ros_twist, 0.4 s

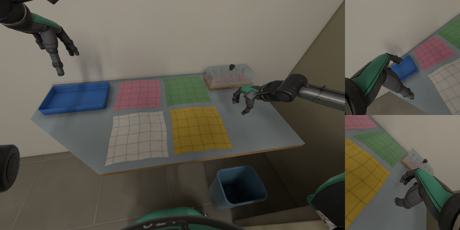R 479 -370 107, 6 -2 -100, 100 6 6, 50, tips 15 14 124, 24 79 125, 6 79 125, -10 40 66, -22 39 59. L 546 241 325, 0 0 -100, -100 0 0, 96, tips 15 12 123, 23 -106 124, 6 -106 125, -10 -40 66, -22 -39 59. Base. Head -9 46. Camera 107 -12 540, 64 -10 -76, -15 -99 1

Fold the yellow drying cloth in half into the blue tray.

right_twist: {linear: {x: -0.023, y: 0.131, z: 0.010}, angular: {x: 0.01, y: 0.12, z: 0.36}}
right_gripper: {position: 0.050}
right_thumb: {thumb_x: 0.000, thumb_y: 0.000, thumb_z: 0.000}
right_index: {index_x: 0.000, index_y: 0.000, index_z: 0.000}
right_middle: {middle_x: 0.000, middle_y: 0.000, middle_z: 0.000}
right_ring: {ring_x: 0.000, ring_y: 0.000, ring_z: 0.000}
right_little: {little_x: 0.000, little_y: 0.000, little_z: 0.000}
left_twist: {linear: {x: 0.000, y: 0.000, z: 0.000}, angular: {x: 0.00, y: 0.00, z: 0.00}}
left_gripper: {position: 0.096}
left_thumb: {thumb_x: 0.000, thumb_y: 0.000, thumb_z: 0.000}
left_index: {index_x: 0.000, index_y: 0.000, index_z: 0.000}
left_middle: {middle_x: 0.000, middle_y: 0.000, middle_z: 0.000}
left_ring: {ring_x: 0.000, ring_y: 0.000, ring_z: 0.000}
left_little: {little_x: 0.000, little_y: 0.000, little_z: 0.000}
cmd_vel: {linear: {x: 0.000, y: 0.000}, angular: {z: 0.000}}
head: {pan: 0.00, tilt: 0.00}
